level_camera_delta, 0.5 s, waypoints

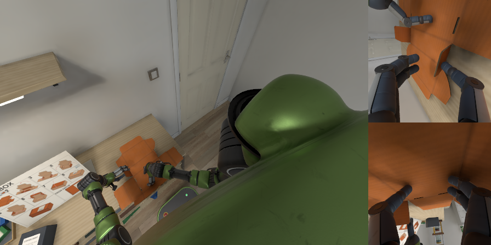R -263 948 172, -37 88 -29, 55 -5 -83, 69, tips 0 -43 145, 12 43 147, -12 42 147. L -407 901 205, 54 62 57, -43 79 -44, 42, tips 0 31 146, 12 -28 147, -12 -28 147. Base. Camera 1771, 0 82 57, 100 0 0

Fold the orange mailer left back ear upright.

R501511499498501499502t500500500i500502501m500500500 L535499529500500500497t500497499i500500500m500500500 B500500500
